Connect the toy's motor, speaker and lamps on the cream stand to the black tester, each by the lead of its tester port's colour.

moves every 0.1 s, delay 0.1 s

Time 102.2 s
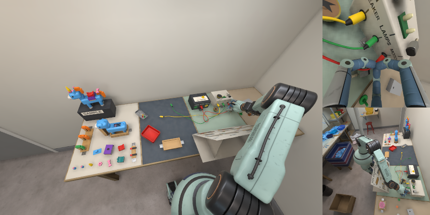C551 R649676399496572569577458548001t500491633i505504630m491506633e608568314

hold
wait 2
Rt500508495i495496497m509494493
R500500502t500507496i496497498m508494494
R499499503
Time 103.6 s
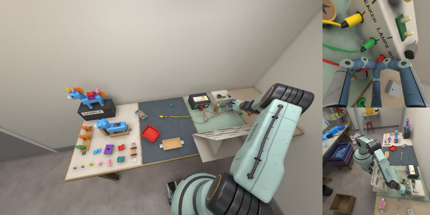C551 R648676401496572569577458548001t500491633i505503629m491506633e607569316

R498500514
R500501501500500500500
hold
R500501502
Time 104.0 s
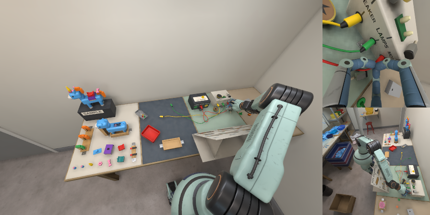C551 R648676401496572569577458549001t500491633i505503629m491506633e607569315

hold
hold
hold
R500500501501500500500
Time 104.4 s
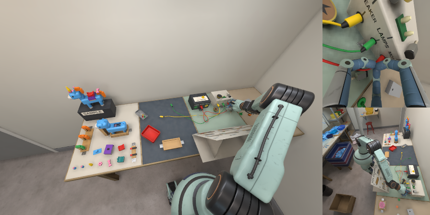C551 R648676401496572569577458549001t500491633i505504629m491506633e607569315

R501500498
hold
Rt500507495i496497498m508494494
hold
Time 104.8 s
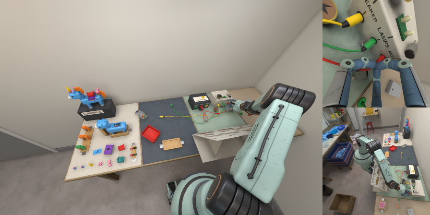C551 R648676400496572570577458548001t500492634i505504630m491507634e608569315

hold
Rt500505495i498498498m506495494
Rt500498497i504501500m500498496
Rt500491499i510505502m494502499
Rt500488500i512506503m491504500
Rt500489501m491504501
hold
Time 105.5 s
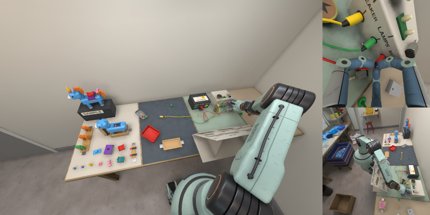C551 R649676400496572570577458548018t500482633i514508632m485509632e608569315

Rt500499500m498501500
hold
hold
hold
R500497499
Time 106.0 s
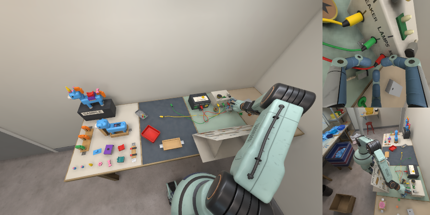C551 R649676400496572570577458548025t500479633i517510633m482510633e608569315

R500494498
R498489497
R495484496
R489479495499499499500
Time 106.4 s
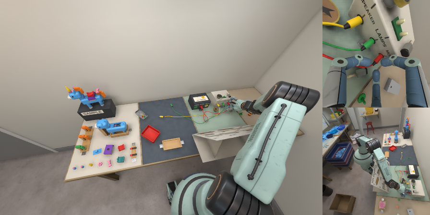C551 R648672399496572570577458548025t500479633i517510633m482510633e606564314

R481477494499497499500
R470478493498495500500
R461482493497493500500
R452487492496491500500
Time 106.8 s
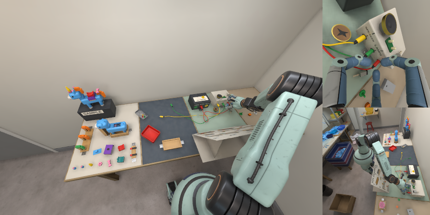C551 R635662396492574567573458554025t500479633i517510633m482510633e599552312

R446493492495490501500
R443497491494489501500
R441499491494488501500
R443499491495487501500
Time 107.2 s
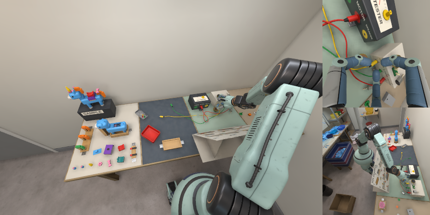C551 R611661392482578559564463568025t500479633i517510633m482510633e589543312

R442500491496487501500
R442500491496487500500
R442500491496486500500
R442500490497485500500
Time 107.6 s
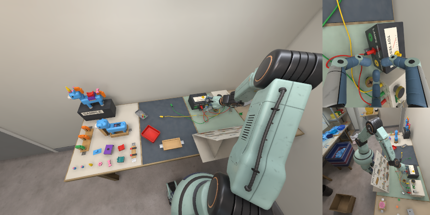C551 R585660388471582550549468581025t500479633i517510633m482510633e578538313

R442500490497486500500
R442500491498485500500
R443500491498485500500
R442500491499484499500
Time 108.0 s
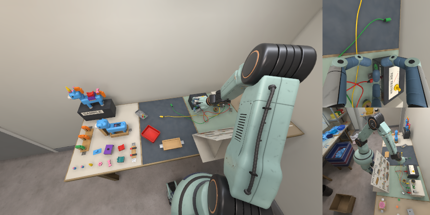C551 R560661383462584540530470591025t500479633i517510633m482510633e567535314

R442499491499483499500
R443500490499484500500
R444502491500484500500
R446506492500484499500
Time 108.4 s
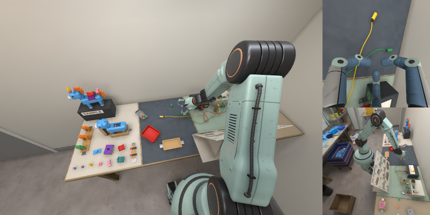C551 R534661379455584529506470595025t500479633i517510633m482510633e555535315

R448510492500484499500
R452516493500485500500
R457522494499487500500
R467524497498490500500
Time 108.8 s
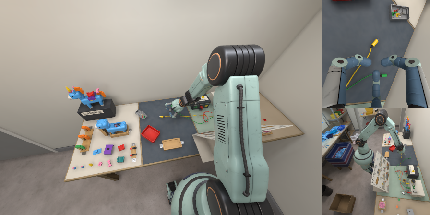C551 R512668376451585518484471594025t500479633i517510633m482510633e545540319

R475525498498492500500
R484521499499495500500
R491516500499497500500
R496510500
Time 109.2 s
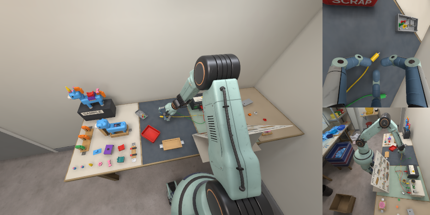C551 R504677375450586511476474593025t500479633i517510633m482510633e540548324

R498507500
R499503501
R500501500
hold
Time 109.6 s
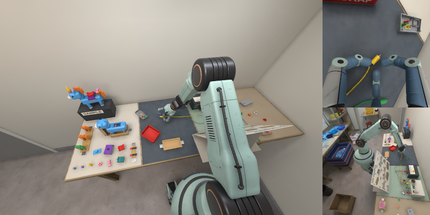C551 R504679375450586511476474593025t500479633i517510633m482510633e540549325

hold
R501502501500498500500
R501505501500496500500
R501508501500495500500
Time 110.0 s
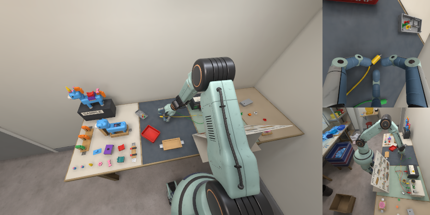C551 R504680375450586510473474593025t500479633i517510633m482510633e540551326

R501510501500495500500
R501510501
R500510500500499500500
R500508500
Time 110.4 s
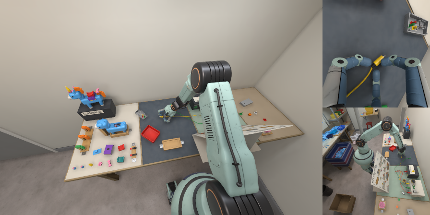C551 R504684376449586507468474591024t500480632i517510633m482511632e540554328

R500507500t500505501i495497500m504498501
Rm503497501
R499507501t500504501
Rt500504500i501500500m503496500
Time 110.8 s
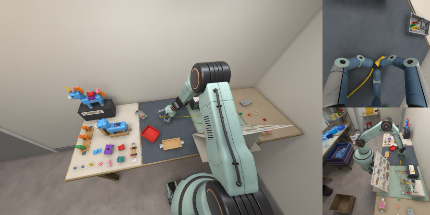C551 R504684376450586507468474591017t500484632i515508632m486509633e540555329

Rt500504500i501501500m504497500
Rt500504500m504497500
Rt500504501m504497500
Rt500504501m504496500
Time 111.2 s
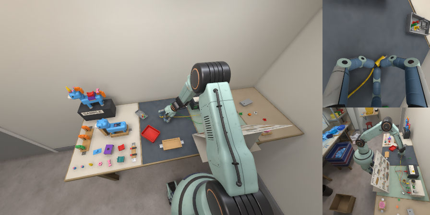C551 R504684376450586507468474591012t500488632i516509632m490507633e540555329

Rt500504500i501500501
R498505502500500500500t500499500i500500501m500498499
Rt500503498i496498498m504496496
Ri495497498
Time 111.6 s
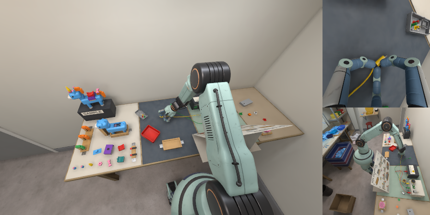C551 R504684376450586507468474591010t500489632i516509631m492506632e540555329

hold
R498500501
R498495501
R499490501
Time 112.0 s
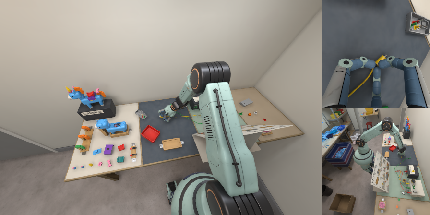C551 R504684375450586507468474591007t500489632i512507630m492506632e540554328

R500487500m505496497
R500488499t500504498i498499500
R500491499t500505497i498499499m506495495
R500493500t500506497i497499499m507495495
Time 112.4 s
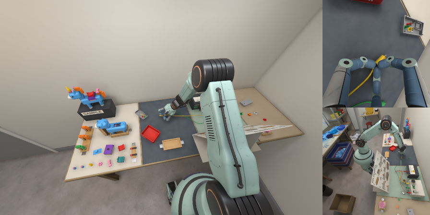C551 R504679375450586507468474591006t500490632i511506629m492506633e540550326

R500496500
R500499500
hold
Rt500505497i499499500m507493494
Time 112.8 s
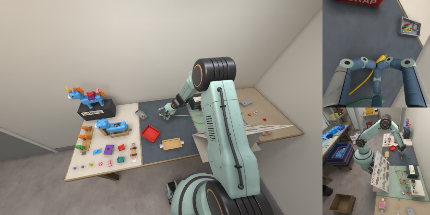C551 R504678376450586507468474591003t500491632i509505628m493507633e540550326

hold
hold
hold
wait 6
R505499498500502500500
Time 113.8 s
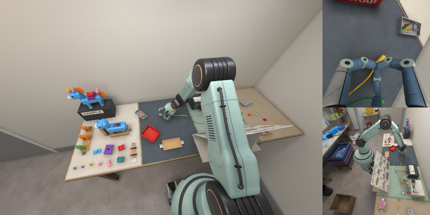C551 R504678376450586507468474591003t500491632i508505628m493507633e540550326

R511498495499505500500
R520496491498508501500
R529495487497512501500
R540494482496516500500
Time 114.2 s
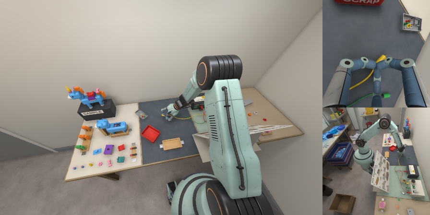C551 R512676372450586511480476595003t500491632i508505628m493507633e545546324

R546492479495520500500
R550491478496522500500t500506496i499499500m508492494
R552491479496523499500t500507496i498499499m509492493
R552492484497523499500t500507495i497498498m510491491
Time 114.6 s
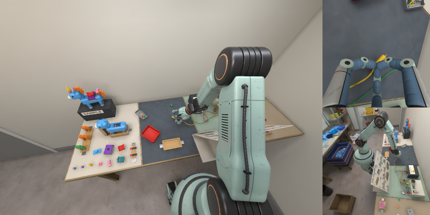C551 R534672363455587521512482598002t500491633i508504628m493507633e556538317

R552492490499523498500t500508495i496498498m510491491
R554491497501523497500
R553491503502522497500
R553492509503521497500
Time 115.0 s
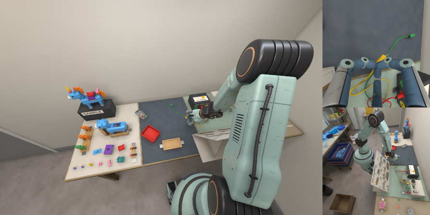C551 R558668362467587536544481588001t500492633i507504628m493507633e566532311

R553493513504520496500
R551495518504519496500i497499499m510491492
R551497521504518496500i496498498m511490491
R548502525505516496500
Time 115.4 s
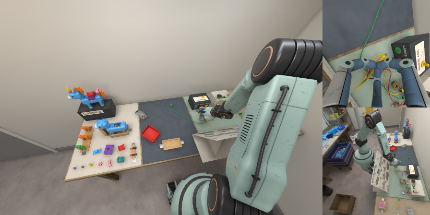C551 R581666369483586548566473570001t500492633i507504629m494507634e574532309

R543506527504514497500t500508494
R535511527504512497500t500509494
R527515526503509498500
R518517522502506498500
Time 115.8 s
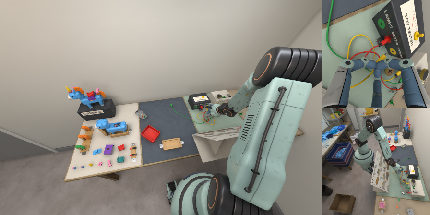C551 R598671380495584554576468556001t500492633i507504629m494507634e580540314

R510515517
R504512512
R500510508t500506496i498499500m508491493
R499506505
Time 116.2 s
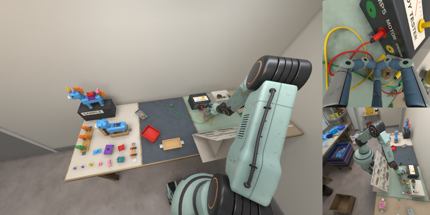C551 R600676386497583555577466554001t500492633i507504629m494507634e581546318

R499503503t500507496
R500501502501500500500
hold
hold
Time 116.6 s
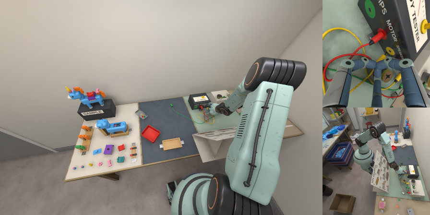C551 R600677387498583556577466554001t500492634i507504630m494507635e581547319

R500499500
hold
hold
hold
R500499502
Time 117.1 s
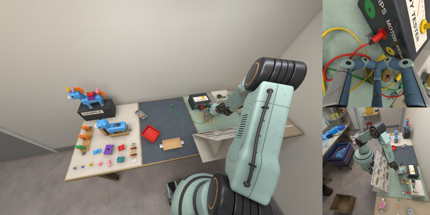C551 R600677387498583556577466554001t500492634i507504630m494507635e581547319

R499499504
R499499505
R499499504
R499499504
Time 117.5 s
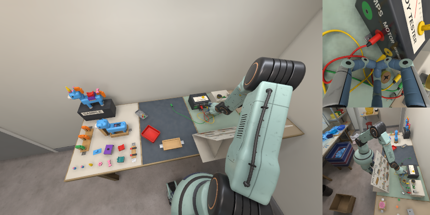C551 R600676388498583556577466554001t500492634i507504630m494507635e581547319

R499500505
R499500505
R499500505
hold
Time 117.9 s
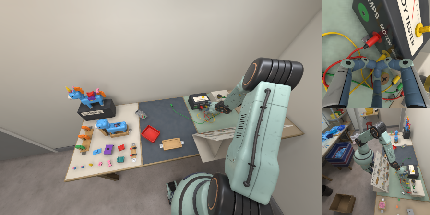C551 R600676390498583556577466554001t500492634i507504630m493507635e580548320

Rt500508494i497499497m510491491
Rt500509494i496498497m511490490
Rt500510493i495497496m512489489
R499500502501500500500
R499501503502500501500
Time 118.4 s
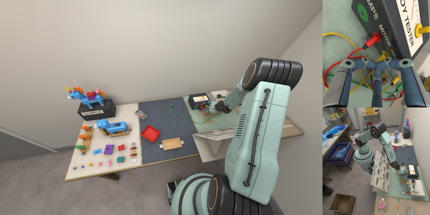C551 R600676391498583556577466554001t500492634i507504629m494507634e580548320

R499502505503500501500
R499502506
R498501507
R498500508501500500500
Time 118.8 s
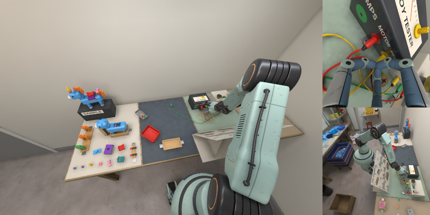C551 R599677392497581558577465553001t500492634i507503629m493507634e580549321

R498500508
R498500510
R498500512
R498501513
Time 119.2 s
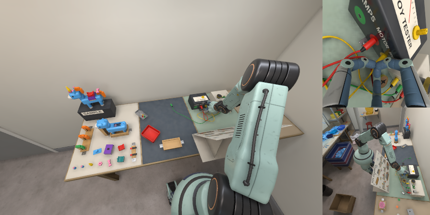C551 R599677393497581558578465553001t500491633i507503629m493506634e580549321

R500501502500500500500
hold
hold
hold
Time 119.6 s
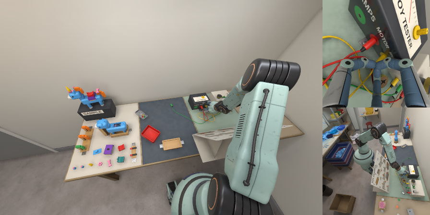C551 R599677392497581558578465553001t500491634i507503629m493507634e580549320

hold
hold
R500501501501499500500
R501501499
R501501498
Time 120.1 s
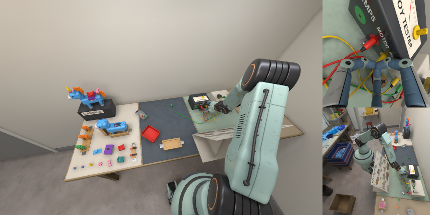C551 R599677392497581559577465553001t500492634i507503629m493507634e581549320

Rt500509494i497499498m511491491
R500500499t500507495i498500499m509491492
hold
Rt500507495i497499498m509491492
Rt500503497i500501500m505494494
Rt500494499i506504502m496499497
Rt500488500i510506503m489503498
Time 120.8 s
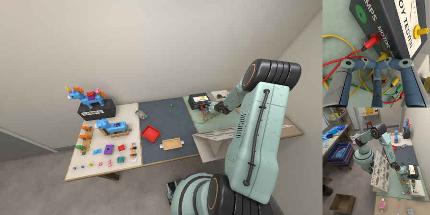C551 R599677392497581559577465553002t500492633i508504630m494508634e581549320

Rt500487501i510506503m488503499
Rt500492500i508505502m488504500
Rm495501500
Rm499500500
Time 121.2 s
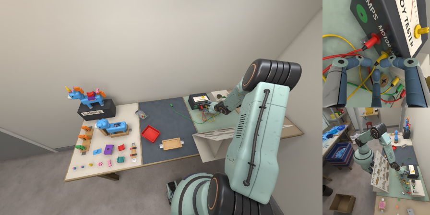C551 R599677391497581559577465553023t500479633i515509631m482510632e581549320

Ri504503502
Ri505503502
Ri505503503
hold
Ri506503503
hold
R500497501
R500494501
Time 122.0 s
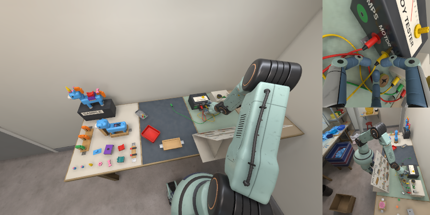C551 R600676391497581559577465553024t500479633i517510632m482510632e581549320

R499489499501501500500i506503503
R498484497i506503503
R495478494500501499500
R491475491i501501500
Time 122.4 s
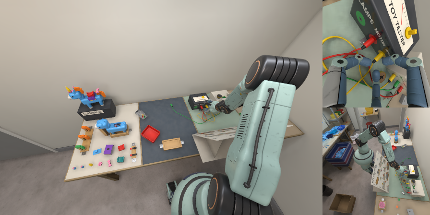C551 R599670389498580560578464552028t500479633i522512635m482510632e579543316

R482475490i497499498
R473478491499500501500i496498498
R463482493497499502500
R456486496497497502500i498499499
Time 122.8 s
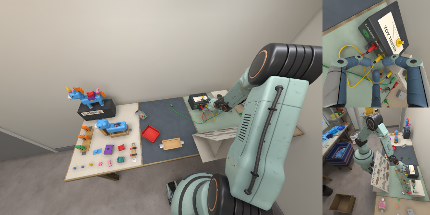C551 R587660386497581558578466552026t500479633i519511633m482510632e571533311

R450490499497496501500
R448494502498495501500
R449499505498495501500
R451504509498495502500
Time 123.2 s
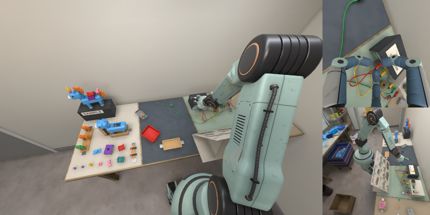C551 R565657386492583555575468559026t500479633i518511633m482510632e559530310

R453510514498496502500
R454514517498496501500
R454518520498496501500
R455520522499497501500
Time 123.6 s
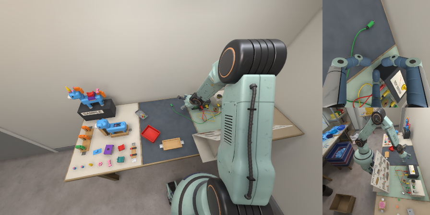C551 R544663394488585551571472564026t500479633i518511633m482510632e550536316

R460520521499497501500
R465520518
R472520515500499501500
R479519513500499501500
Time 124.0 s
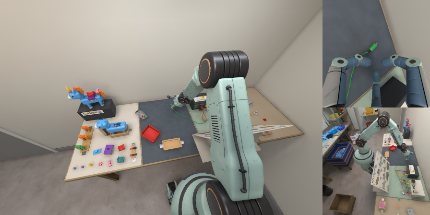C551 R528672401486585550570473566026t500479633i518511633m482510632e542546323

R487515509
R493512505499499500500
R498508503
R500506502
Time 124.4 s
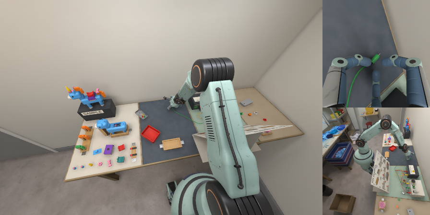C551 R524678404485586549569474567026t500479633i518511633m482510632e539551326

hold
hold
hold
hold
R501502500
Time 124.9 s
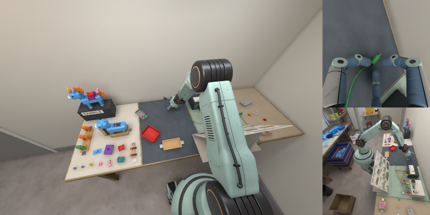C551 R524678404485586549569474567026t500479633i518511633m482510632e539552327

R501505501
R502508501
R502510501
R501510501
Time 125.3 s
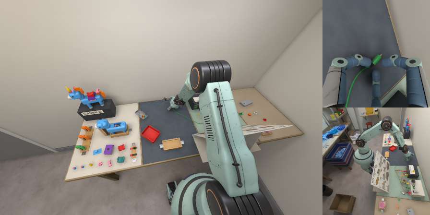C551 R525682405485586549569474567026t500479633i518511633m482510632e540554328

R500510500
R500508500
R500507500
R501507500t500504501i496497500m503497501
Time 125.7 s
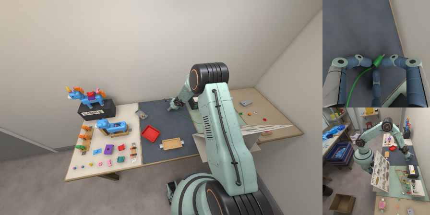C551 R525684405484586549570474567025t500481631i518511633m483511632e540556329

Rm503497501
Rt500503501i496497500
Rt500503501i500501500m503496501
Rt500504500i500501500m503496500
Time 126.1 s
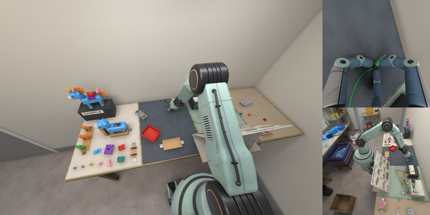C551 R525684405484586549570475567017t500484632i516509632m487510633e540556329

Rm503496500
Rt500504500m503496500
Rt500504501m503496500
Ri500500501m504496500
